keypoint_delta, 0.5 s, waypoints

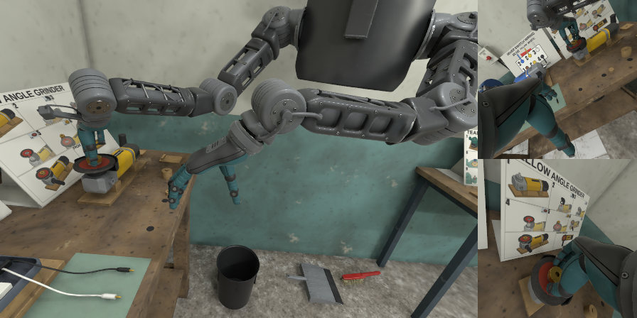R -370 293 546, -3 100 3, -61 -4 79, 40, tips 16 19 124, 23 73 126, 6 74 125, -10 42 58. L -36 263 364, 1 100 0, 100 -1 4, 96, tips 15 12 123, 21 -106 124, 4 -106 125, -13 -107 122. Base. Camera 427, 4 43 90, 99 -10 0

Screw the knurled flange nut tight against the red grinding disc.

R502501506525501553472501429t499500500i501501500m500500500r500498508 L500500500499500501499500501 B500500500
